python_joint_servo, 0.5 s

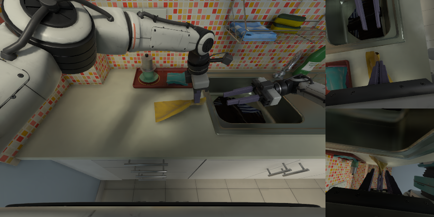R joints 71 52 -91 42 -17 92 -111, 526 -300 85, 2 95 -32, -100 2 0, 40. L joints 107 -14 -117 55 124 -63 150, 515 -154 88, 8 -21 -97, -100 -1 -8, 2. Torso joints 405. Base. Head 0 50. Camera 147 0 469, 64 0 -77, 0 -100 0
right.servo_j([1.247, 0.910, -1.582, 0.738, -0.295, 1.614, -1.933])
right.gripper.move(0.040)
left.servo_j([1.861, -0.250, -2.050, 0.955, 2.168, -1.094, 2.618])
left.gripper.move(0.002)
torso.move(0.405)
base.move(0.000, 0.000, 0.000)
head.move(0.001, 0.878)

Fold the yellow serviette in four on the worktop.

left.servo_j([1.872, -0.250, -2.038, 0.931, 2.164, -1.114, 2.601])
left.gripper.move(0.003)
head.move(0.001, 0.877)
